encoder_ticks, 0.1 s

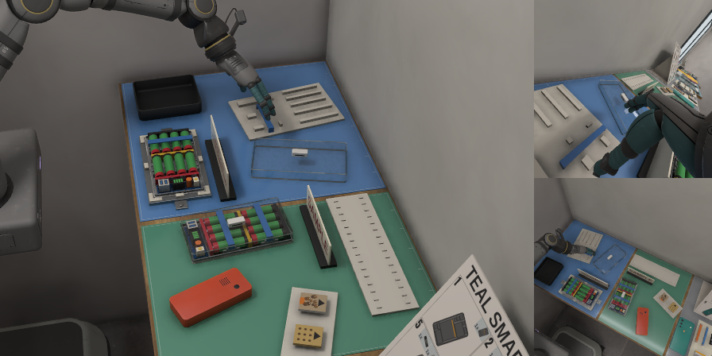R joints -42 45 -33 74 -22 53 108, 619 97 77, 29 6 -96, 33 -94 4, 81, tips 13 -14 101, 17 92 102, 4 93 103. Torso joints 472. Base. Camera 351 -1220 1043, 16 74 -66, 98 -21 1
1567,2562,1675,2889,1800,2647,3278,81,13,-14,101,17,92,102,4,93,103,472,0,0,2048

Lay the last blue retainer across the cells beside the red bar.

1593,2715,1676,2682,1843,2769,3377,81,13,-14,101,17,93,102,4,93,103,472,0,0,2048
